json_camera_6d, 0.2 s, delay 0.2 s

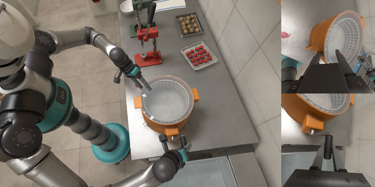R 195 228 695, 53 -4 85, 78 -37 -51, 23. L 25 -28 829, 56 61 57, 64 12 -76, 51. Camera 922, -11 -44 -89
{"right": {"position": [0.195, 0.228, 0.695], "rotation": [-0.331, -0.930, 0.161, 0.779, -0.366, -0.509], "gripper": 0.023}, "left": {"position": [0.025, -0.028, 0.829], "rotation": [0.529, -0.785, 0.322, 0.642, 0.122, -0.757], "gripper": 0.051}}

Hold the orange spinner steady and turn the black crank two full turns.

{"right": {"position": [0.116, 0.249, 0.717], "rotation": [-0.301, -0.944, 0.134, 0.840, -0.329, -0.432], "gripper": 0.019}, "left": {"position": [0.028, -0.025, 0.832], "rotation": [0.532, -0.785, 0.317, 0.645, 0.132, -0.753], "gripper": 0.047}}
